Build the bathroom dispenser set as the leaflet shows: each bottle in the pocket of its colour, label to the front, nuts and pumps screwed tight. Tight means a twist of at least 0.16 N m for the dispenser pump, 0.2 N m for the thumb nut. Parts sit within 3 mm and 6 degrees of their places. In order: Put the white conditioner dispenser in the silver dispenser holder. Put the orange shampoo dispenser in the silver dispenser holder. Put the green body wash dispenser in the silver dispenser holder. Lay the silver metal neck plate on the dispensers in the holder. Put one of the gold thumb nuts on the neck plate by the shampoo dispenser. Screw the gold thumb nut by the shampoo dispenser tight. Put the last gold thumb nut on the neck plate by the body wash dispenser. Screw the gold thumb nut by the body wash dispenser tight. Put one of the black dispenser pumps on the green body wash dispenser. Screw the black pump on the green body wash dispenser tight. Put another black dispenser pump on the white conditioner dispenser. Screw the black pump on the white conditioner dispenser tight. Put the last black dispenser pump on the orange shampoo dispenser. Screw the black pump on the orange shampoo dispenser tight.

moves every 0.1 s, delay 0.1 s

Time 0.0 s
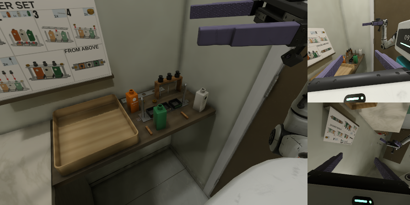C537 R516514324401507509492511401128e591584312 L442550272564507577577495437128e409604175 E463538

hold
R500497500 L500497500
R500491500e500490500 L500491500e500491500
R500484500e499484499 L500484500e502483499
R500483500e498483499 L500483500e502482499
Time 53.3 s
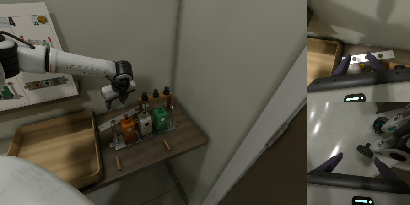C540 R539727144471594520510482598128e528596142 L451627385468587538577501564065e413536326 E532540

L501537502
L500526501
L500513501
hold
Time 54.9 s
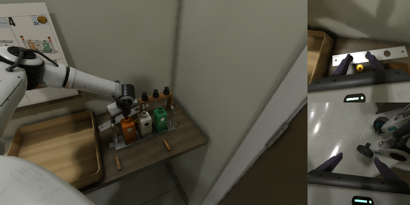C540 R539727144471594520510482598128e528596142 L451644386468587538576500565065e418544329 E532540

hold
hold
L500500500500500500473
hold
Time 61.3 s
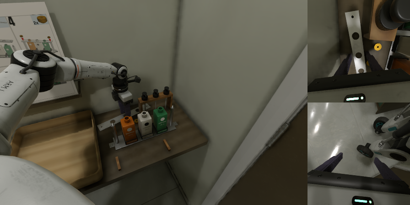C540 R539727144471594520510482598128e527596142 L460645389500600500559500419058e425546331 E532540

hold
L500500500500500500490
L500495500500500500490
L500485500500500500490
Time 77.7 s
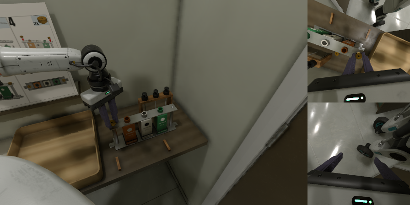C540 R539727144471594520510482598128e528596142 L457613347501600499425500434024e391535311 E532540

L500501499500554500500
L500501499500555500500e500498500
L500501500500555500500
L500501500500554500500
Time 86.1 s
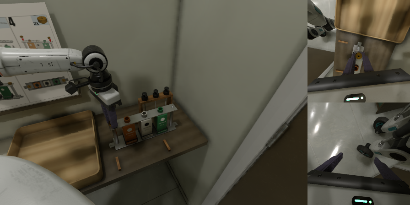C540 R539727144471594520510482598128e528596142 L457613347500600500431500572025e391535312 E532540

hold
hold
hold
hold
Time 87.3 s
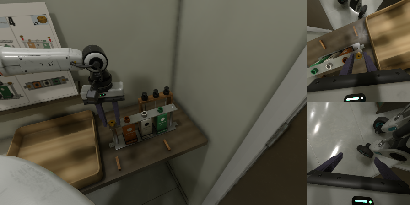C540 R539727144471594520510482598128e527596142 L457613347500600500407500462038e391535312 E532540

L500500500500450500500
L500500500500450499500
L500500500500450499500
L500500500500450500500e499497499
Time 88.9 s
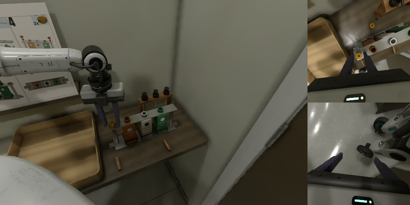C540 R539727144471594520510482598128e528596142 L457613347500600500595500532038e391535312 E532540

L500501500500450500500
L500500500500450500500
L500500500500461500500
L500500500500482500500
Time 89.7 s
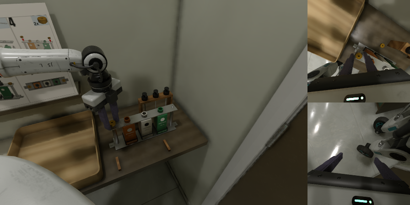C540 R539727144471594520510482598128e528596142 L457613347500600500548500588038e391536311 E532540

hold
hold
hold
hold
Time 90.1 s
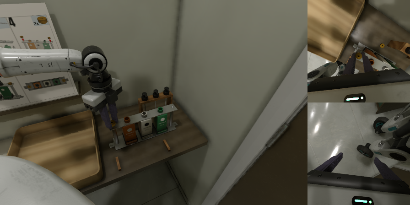C540 R539727144471594520510482598128e528596142 L457613347500600500548499588024e391536311 E532540

L500500499500504500500
L500500499500521500500e501497500
L500500499500540500500
L500500499500549501500
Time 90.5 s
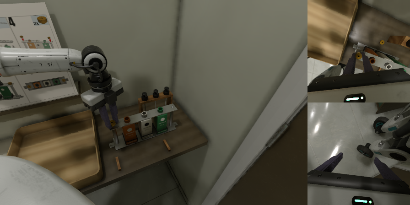C540 R539727144471594520510482598128e528596142 L457613347500600500573499568024e391535311 E532540

L500500499500550501500
L500500499500550500500
L500500499499551500500e500498500
L500500499499551500500
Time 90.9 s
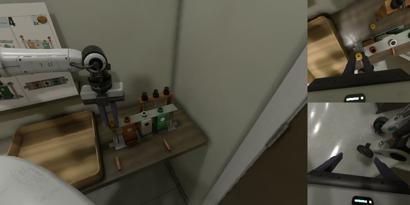C540 R539727144471594520510483598128e528596142 L457613347500600500600500498024e391535311 E532540

L500500499500550500500
L500500499500550500500
L500500499500550500500
L500500499500550500500e501497500
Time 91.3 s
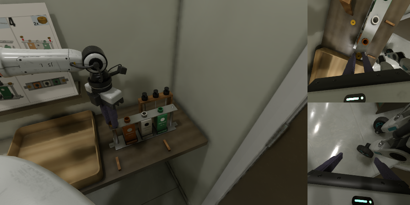C540 R539727144471594520510483598128e528597142 L457613347500600500570500429024e391536311 E532540

L500500499500550500500
L500500499500550500500
L500500499500550501500
L500500499500550501500
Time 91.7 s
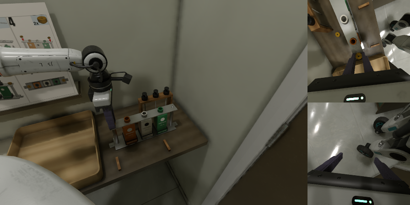C540 R539727144471594520510483598128e528596142 L457613347500600500501500400024e391535312 E532540

L500500499500551500500
L500500499500551500500e499499499
L500500499500550500500
L500500499500550500500
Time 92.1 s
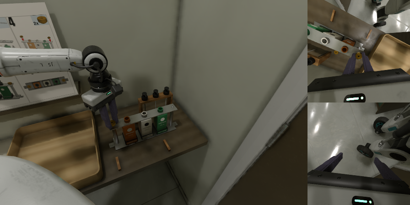C540 R539727144471594520510482598128e528596142 L457613347500600500431500428024e391535312 E532540

L500500500500550500500
L500500500500550500500
L500500500500550500500e499497499
L500500500500550500500
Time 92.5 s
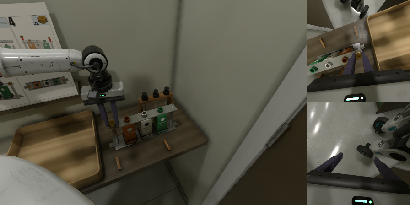C540 R539727144471594520510483598128e528596142 L457613347500600500400500496024e391535312 E532540

L500500500500550500500
L500500500500551500500
L500500500500547500500
L500500500500529500500
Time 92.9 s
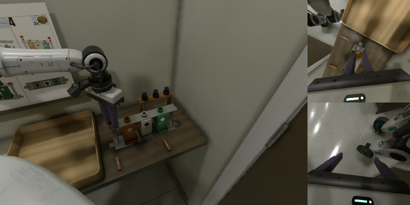C540 R539727144471594520510482598128e528596142 L457613347500600500424500565024e391536312 E532540

hold
hold
hold
L500500500500500500514
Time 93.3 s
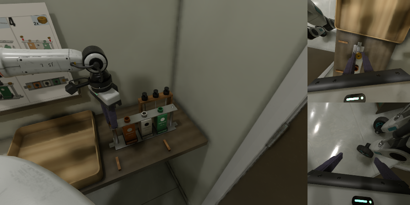C540 R539727144471594520510482598128e528596142 L457613347500600500430500572024e391536312 E532540

hold
hold
hold
hold
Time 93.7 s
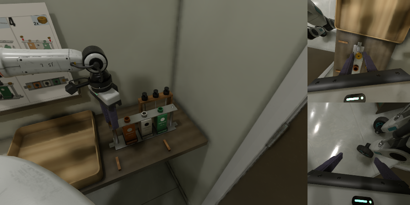C540 R539727144471594520510482598128e528596142 L457613347500600500430500572038e391536312 E532540

hold
L500500500500488500500
L500500500500468500500e501496500
L500500500500455500500
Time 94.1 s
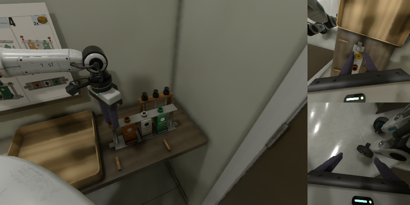C540 R539727144471594520510482598128e528596142 L457613347500600500416500554038e391535312 E532540

L500499500500451500500
L499500499500450500500
L500500500500449500500
L500500500500449500500
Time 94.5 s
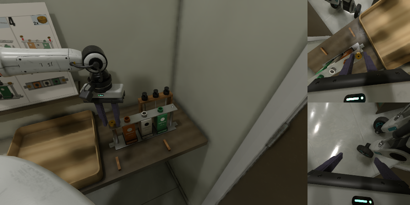C540 R539727144471594520510482598128e528596142 L457613347500600500402500481038e391535312 E532540

L500500500500450500500e500499500
L500500500500450500500
L501500500500450500500
L500500500500450500500
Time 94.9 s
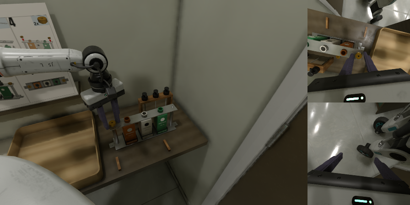C540 R539727144471594520510482598128e528596142 L457613347500600500443500418038e392535312 E532540

L500500500500450500500e499498499
L500500500500450499500
L500500500500450500500
L500501500500450500500
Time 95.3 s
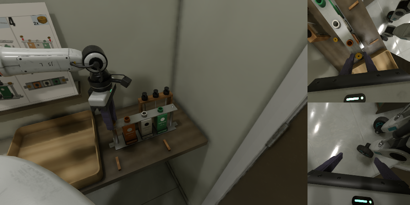C540 R539727144471594520510482598128e528596142 L457613347500600500516500401038e391535312 E532540

L500500500500450500500e499498499
L500500500500450500500
L500499500500450500500
L500500500500450500500
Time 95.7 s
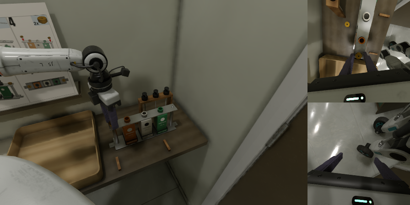C540 R539727144471594520510482598128e528596142 L457613347500600500580500441038e391535312 E532540

L500500500500450500500
L500500500500450500500e501497500
L500500500500450500500
L500500500500450500500
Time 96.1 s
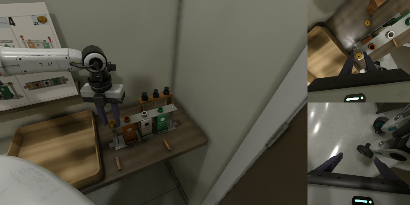C540 R539727144471594520510482598128e527596142 L457613347501600500599499513038e391534311 E532540

L500500500500450501500
L500500500500450501500
L500500500500450500500
L500500500500461500500e500499500
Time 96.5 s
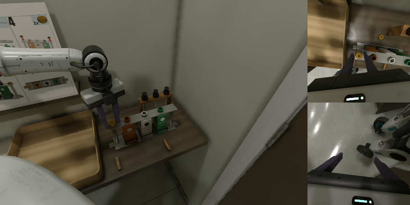C540 R539727144471594520510482598128e527596142 L457613347500600500562500578038e391535312 E532540

L500500500500481500500
hold
hold
hold
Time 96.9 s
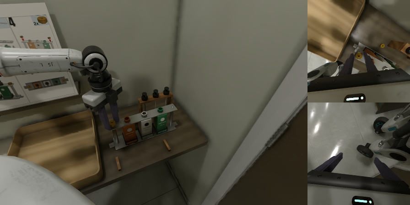C540 R539727144471594520510482598128e528596142 L457613347500600500548500588038e391535312 E532540

L500500500500500500461
hold
hold
hold
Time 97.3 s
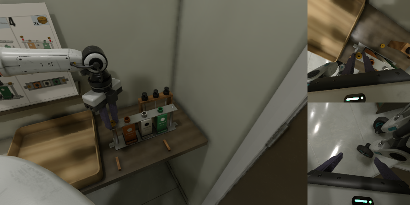C540 R539727144471594520510482598128e528596142 L457613347500600500548500588025e391535312 E532540

hold
hold
L500500499500513500500
L500500499500535500500
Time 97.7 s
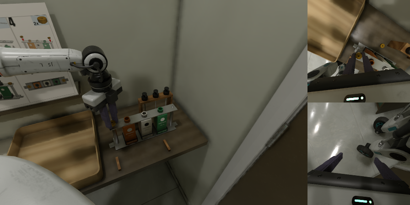C540 R539727144471594520510482598128e528596142 L457613347500600500555500584025e391535312 E532540

L500500499500550500500
L500500499500554500500e501497500
L500500499500554500500
L500500499500554500500
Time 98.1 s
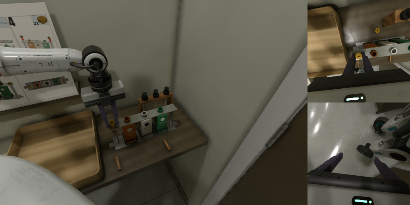C540 R539727144471594520510483598128e528596142 L457613347500600500598500520025e391534312 E532540

L500500499500555500500
L500500499500555500500
L500500499500555500500
L500500499500554500500e499497499
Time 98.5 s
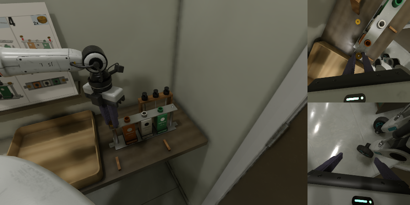C540 R539727144471594520510483598128e527596142 L457613347500600500581500441025e391535311 E532540

L500500499500554500500
L500500499500555500500
L500500499500555500500
L500500499500554500500
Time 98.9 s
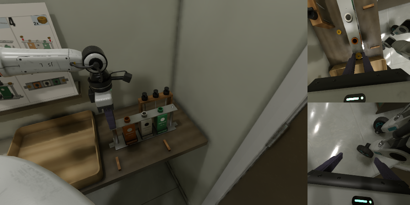C540 R539727144471594520510483598128e528596142 L457613347500600500510500401025e391535311 E532540

L500500499500554500500
L500500500500554500500e502497501
L500500500500554500500
L500500500500555500500
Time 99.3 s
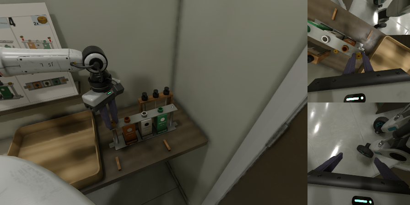C540 R539727144471594520510482598128e528596142 L457613347500600500434500425025e391535312 E532540

L500500499500555500500
L500500499500555500500
L499500500501555500500e500497499
L499500501501554500500
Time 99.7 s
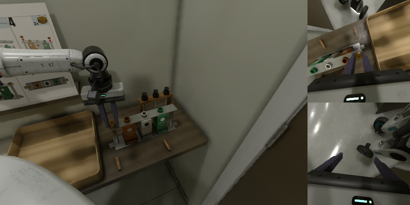C540 R539727144471594520510482598128e528596142 L457613347500600500400500499026e391535311 E532540

L500500500500555500500
L500500500500555500500
L500500500500542500500
L500500500500521500500
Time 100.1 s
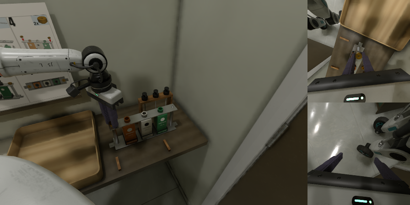C540 R539727144471594520510482598128e528596142 L457613347500600500426500568026e391535312 E532540

hold
hold
L500500500500500500519
hold
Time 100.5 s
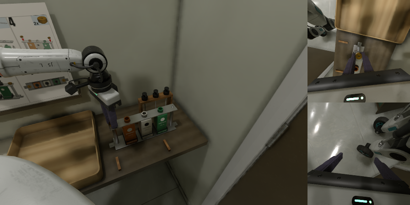C540 R539727144471594520510482598128e528596142 L457613347500600500430500571025e391535312 E532540

hold
hold
hold
hold
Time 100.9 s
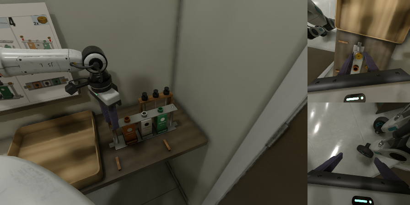C540 R539727144471594520510482598128e528596142 L457613347500600500430500571044e391535312 E532540

L500498500500499500500
L500490501500497500500
L499482504500493500500
L496481514500479500500
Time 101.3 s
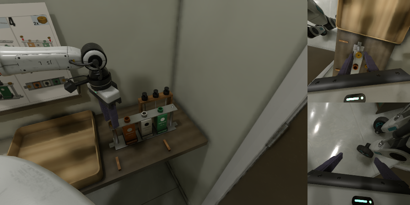C540 R539727144471594520510482598128e528596142 L457609347500600500426500567044e391535311 E532540

L494484525500465500500
L496493529499456500500e510492508
L499502529500452501500e513490510
L502508526500451501500e516492512
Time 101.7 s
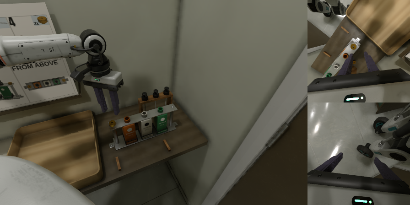C540 R539727144471594520510482598128e528596142 L455606359500600500401500511044e395532315 E532540

L505511523500451500500
L507513520501451500500
L509514517501451500500
L510514514501451500500
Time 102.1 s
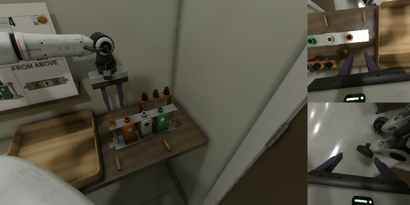C540 R539727144471594520510482598128e528596142 L458611368500600499420499440044e402531320 E532540

L511515513501451500500e517498510
L511516511500451500500e517497509
L512516510501451500500
L513518509501451500500e515509509
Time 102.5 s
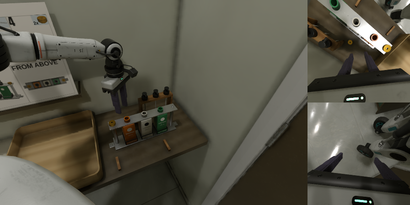C540 R539727144471594520510483598128e527596142 L463618373499600500484499401044e410530324 E532540

L513519508501451499500
L514520507500450499500
L516521507500451500500
L517524506501452500500
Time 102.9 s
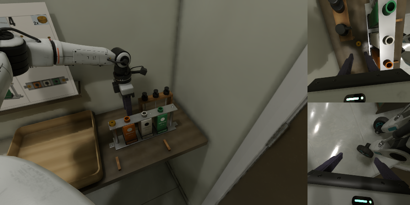C540 R539727144471594520510482598128e528596142 L469627377500600499556499417044e418535329 E532540

L517526505501454500500
L514524503501463500500
L511521501501474500500
L505512501501486500500
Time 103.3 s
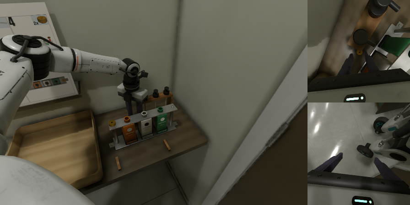C540 R539727144471594520510482598128e527596142 L476638378500600500592500460044e426539331 E532540

L501504500
L500500500
hold
hold
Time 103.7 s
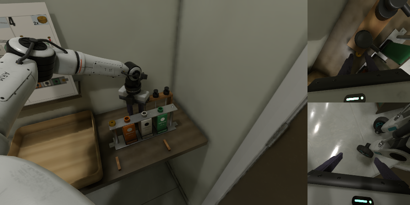C540 R539727144471594520510482598128e527596142 L476639378500600500593501464044e426540331 E532540

hold
hold
L500506500
L500513501e505504501
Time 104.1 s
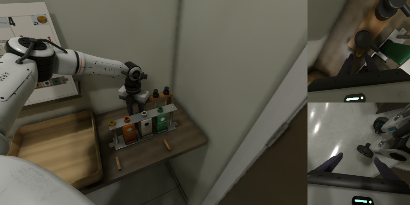C540 R539727144471594520510482598128e528596142 L476640378500600500593501464044e427540331 E532540

L500514501e506503501
L500511500
L500506500
hold
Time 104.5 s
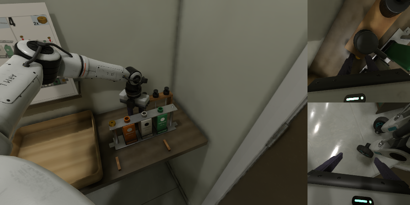C540 R539727144471594520510482598128e528596142 L476645378500600500593500463044e429542332 E532540

hold
hold
hold
L500500500500500500460
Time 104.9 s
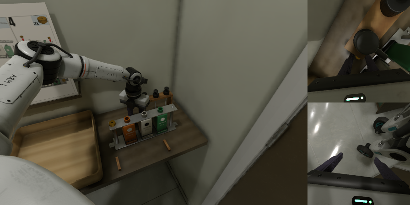C540 R539727144471594520510482598128e528596142 L476645378500600500593500463044e429542332 E532540

L500500500500500500460
L500500500500500500460
hold
L500500500500500500468
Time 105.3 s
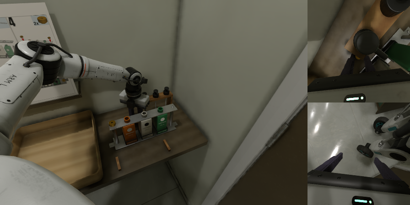C540 R539727144471594520510482598128e528596142 L476645378500600500593500463025e429542332 E532540

hold
L500494500
L500485500
L500473500
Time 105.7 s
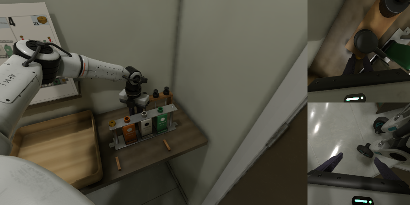C540 R539727144471594520510482598128e528596142 L476642378500600501593501464025e428540332 E532540

L500464500
L501457498499496500500
L503452495499490500500
L508451491499482500500
